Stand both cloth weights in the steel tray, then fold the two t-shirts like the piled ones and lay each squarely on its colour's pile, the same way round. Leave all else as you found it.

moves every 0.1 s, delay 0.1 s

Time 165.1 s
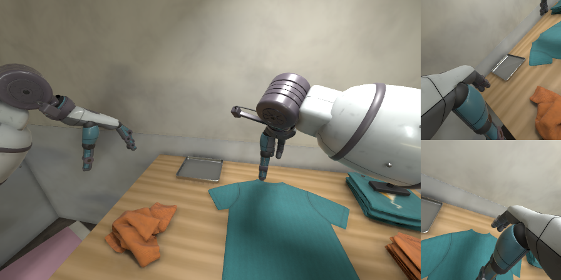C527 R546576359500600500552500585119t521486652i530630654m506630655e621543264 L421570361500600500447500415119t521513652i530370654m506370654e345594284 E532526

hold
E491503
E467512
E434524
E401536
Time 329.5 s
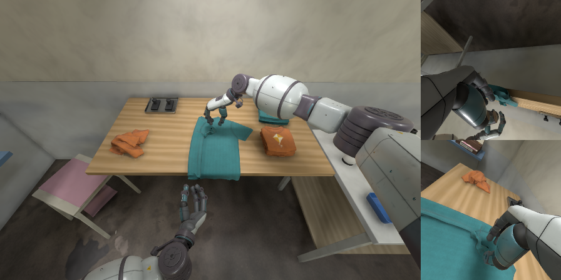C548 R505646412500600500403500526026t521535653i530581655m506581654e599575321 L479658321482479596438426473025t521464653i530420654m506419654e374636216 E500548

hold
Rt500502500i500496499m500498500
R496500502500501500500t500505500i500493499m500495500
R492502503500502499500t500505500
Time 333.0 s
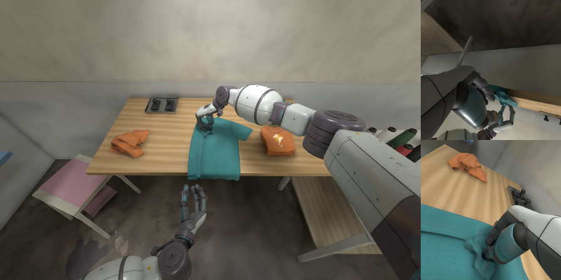C548 R492662418505600498407505537004t522546653i530571655m506570655e581581325 L479658322482479596438426473025t521464653i530420654m506419654e374636216 E500548

hold
hold
Rt500497500i500503500m500504500
R502501499t500493500i500508500m500507500
R503501499t500490500i500512500m500510500
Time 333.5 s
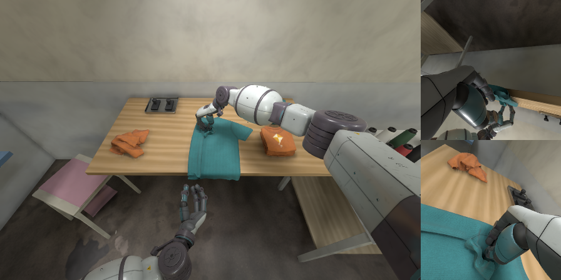C548 R492663418505600498407505537006t521545653i530572655m506572654e581581325 L479658322482479596438426473025t521464653i530420654m506419654e374636216 E500548

R503501499t500489500i501516499m500514500
R503501499t500488500i501518499m500516500
R503501499t500488500i500519499m500518500
R503500499t500488500i500518499m500519499
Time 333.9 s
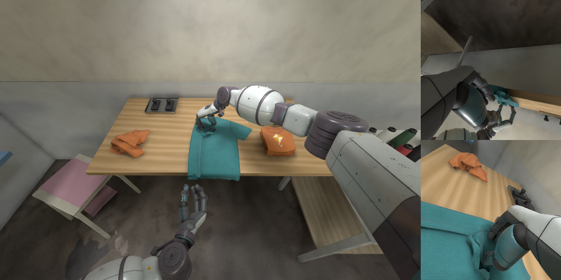C548 R493663417505600498407505537041t521530653i530593653m506590654e582581324 L479658322482479596438426473025t521464653i530420654m506419654e374636216 E500548

R503501499t500488500i500517499m500519499
R503501499t500488500i500516499m500518499
R502501499t500489500i500515499m500516499
R502501499t500492500
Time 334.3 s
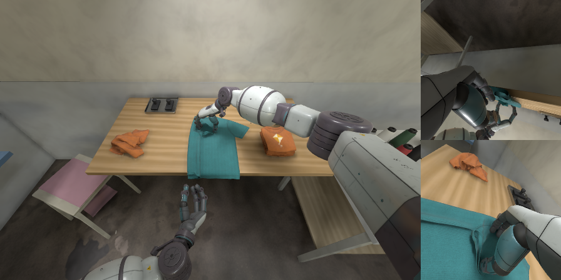C548 R494663417505600498407505537073t521517653i530611652m506610653e584581324 L479658322482479596438426473025t521464653i530420654m506419654e374636216 E500548

R503501499i499504500m500506500
R503501499i499498501m500501501
R503501499t500505500i500492503m500500502
R503501499t501512499i500486502m500494502
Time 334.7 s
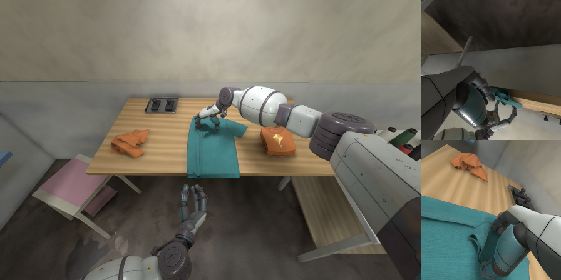C548 R495663416504600498407505537085t521511653i529616653m506617652e585581324 L479658322482479596438426473025t521464653i530420654m506419654e374636216 E500548

R503502499t501520498i500482501m500491501
R504502499t501523497i500481500m500489501
R504502499t501515498m500491500
R504501499t500505500m500493500
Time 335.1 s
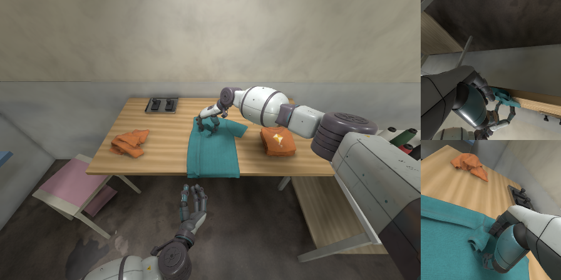C548 R497663416504600499407504537048t522533651i529597654m506607654e586581323 L479658322482479596438426473025t521464653i530420654m506419654e374636216 E500548

R504501498t500499501i500496500m500494500
R504502498t499497502i500498500
R504502499t499497501m500497500
R503501499m500497501
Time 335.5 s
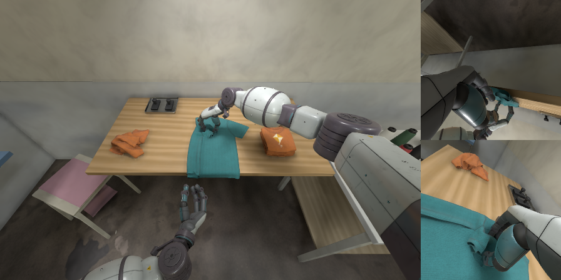C548 R498663415504600498407505537042t522533652i530592654m506601654e588581323 L479658322482479596438426473025t521464653i530420654m506419654e374636216 E500548

R503501499t500498500
R503501499t500498500
R504501499
R503502499t500498501i500501500
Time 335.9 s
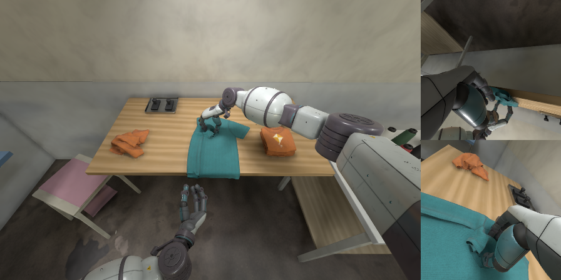C548 R499662415504600498407505537044t522531652i530592654m506599655e590581322 L479658322482479596438426473025t521464653i530420654m506419654e374636216 E500548

hold
hold
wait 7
R499501500t500499500
R497501501t500494500i500503500
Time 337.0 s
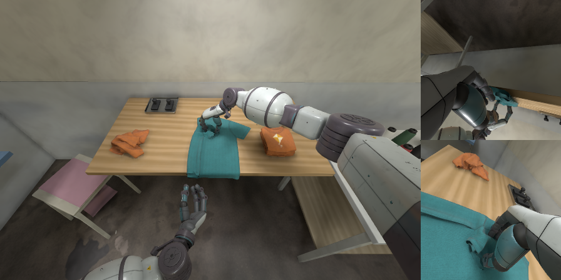C548 R500663415504600498407505537045t521530653i530592654m506599655e590581322 L479658322482479596438426473025t521464653i530420654m506419654e374636216 E500548

R495501502t500490500i500505500
R494499502t500490500i500505500
R495497502t500493500i500504500
R496494502i500503501
